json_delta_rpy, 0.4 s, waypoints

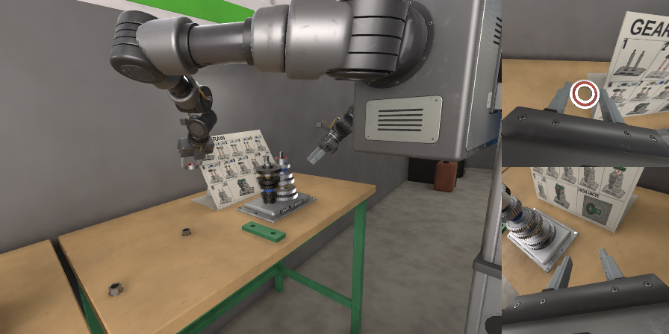R 568 -223 133, 43 57 -70, 80 -60 0, 51. L 698 280 188, 71 -7 -70, -9 -100 0, 51. Base. Camera -150 630 358, 79 -57 -22, -60 -80 -6

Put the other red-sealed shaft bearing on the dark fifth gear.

{"right": {"position": {"x": 0.1, "y": -1.6, "z": -0.1}, "rotation": {"roll": -0.1, "pitch": 0.0, "yaw": -0.2}}, "left": {"position": {"x": -92.4, "y": -110.0, "z": 35.0}, "rotation": {"roll": 0.0, "pitch": 0.0, "yaw": -7.0}, "grip": 0.38}, "base": {"forward": 0.1, "left": 0.1, "turn_left": 0.0}}
